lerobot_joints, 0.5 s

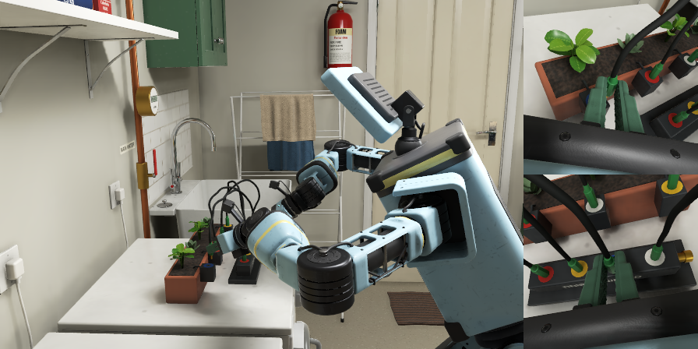R joints 125 23 -102 116 -144 71 91, 566 -5 948, 76 24 -60, 29 -96 -1, 11. L joints 107 67 -81 124 -142 43 55, 591 242 984, 83 -33 -46, -37 -93 0, 11. Torso joints 376. Base. Camera 45 1334 1447, 34 -91 -22, -94 -34 -2
{"right_j1.pos": 124.9, "right_j2.pos": 23.5, "right_j3.pos": -102.2, "right_j4.pos": 115.8, "right_j5.pos": -144.3, "right_j6.pos": 70.7, "right_j7.pos": 90.5, "right_grip.pos": 10, "left_j1.pos": 106.8, "left_j2.pos": 67.4, "left_j3.pos": -80.7, "left_j4.pos": 123.9, "left_j5.pos": -142.1, "left_j6.pos": 43.4, "left_j7.pos": 55.4, "left_grip.pos": 10, "t1.pos": 375.9, "forward.pos": 0.0, "left.pos": 0.0, "turn_left.pos": 0.0}

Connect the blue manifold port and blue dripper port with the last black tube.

{"right_j1.pos": 123.2, "right_j2.pos": 22.2, "right_j3.pos": -103.1, "right_j4.pos": 111.0, "right_j5.pos": -145.8, "right_j6.pos": 67.3, "right_j7.pos": 89.6, "right_grip.pos": 0, "left_j1.pos": 104.8, "left_j2.pos": 68.6, "left_j3.pos": -81.2, "left_j4.pos": 122.2, "left_j5.pos": -144.0, "left_j6.pos": 39.8, "left_j7.pos": 55.6, "left_grip.pos": 0, "t1.pos": 375.3, "forward.pos": 0.1, "left.pos": 0.1, "turn_left.pos": 0.0}
